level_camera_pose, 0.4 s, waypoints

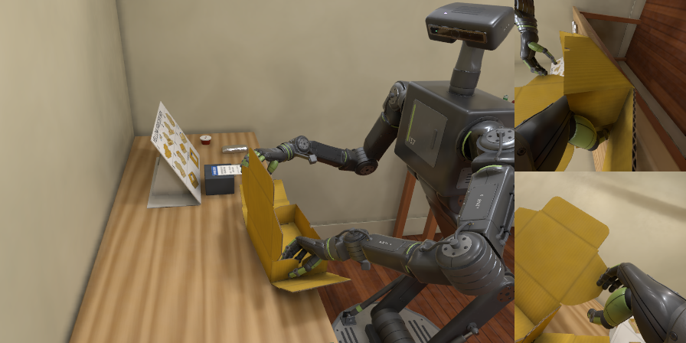R 1 604 1094, -58 67 -46, -53 -74 -42, 47, tips 15 16 124, 21 77 125, 4 78 125, -12 79 121, -27 80 109. L 108 741 814, -71 67 -23, 31 0 -95, 0, tips 16 -32 124, 21 -48 125, 3 -47 125, -12 -47 122, -27 -50 109. Base. Camera 1565, 1 47 88, 100 -2 0
R500651524442567454447426458047t500500500i500500500m500500500r500500500l500500500 L527685454429567477531500405000t500500500i500500500m500500500r500500500l500500500 B500500500

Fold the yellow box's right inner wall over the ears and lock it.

R496651523442567454447426458047 L527686453429566477531500405000t501495499i499500499m501503499l499499500
